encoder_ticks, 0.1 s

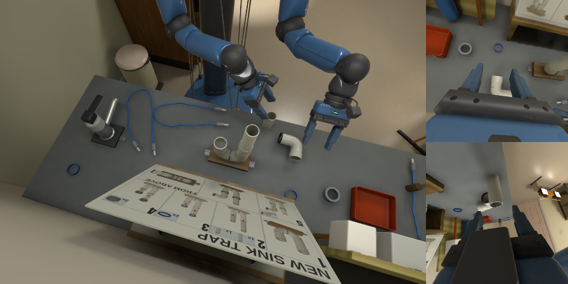R joints -34 9 106 19 -79 153, 475 136 124, 29 57 -77, -89 45 0, 66. L joints 13 14 105 22 -82 151, 628 259 156, 63 -23 -75, -34 -94 0, 59. Torso joints 732. Base. Camera 850 -79 767, -37 3 -93, 6 100 0
1660,2155,3249,2260,1145,3793,66,2196,2205,3242,2293,1110,3771,59,732,0,0,2048

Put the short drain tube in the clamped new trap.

1656,2156,3227,2261,1167,3788,66,2196,2205,3242,2293,1110,3771,59,732,0,0,2048
